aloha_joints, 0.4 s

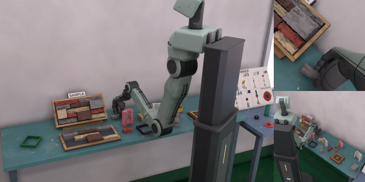R joints 22 12 104 1 -79 -2, 617 -189 832, 0 0 -100, 94 -33 0, 22, tips 19 35 149, 31 76 150, 8 77 150, -14 49 73. Torso joints 619. Base. Camera -587 1273 1802, 54 -74 -39, -80 -59 2
[0.382, 0.214, 1.816, 0.026, -1.383, -0.039, 0.19, 0.019, 0.035, 0.149, 0.031, 0.076, 0.150, 0.008, 0.077, 0.150, -0.014, 0.049, 0.073, 0.619, 0.000, 0.000, 0.000]

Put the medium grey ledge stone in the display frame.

[0.366, 0.237, 2.002, 0.014, -1.532, -0.012, 0.06, 0.022, 0.059, 0.142, 0.029, 0.063, 0.146, 0.007, 0.066, 0.146, -0.014, 0.050, 0.068, 0.619, 0.000, 0.000, 0.000]
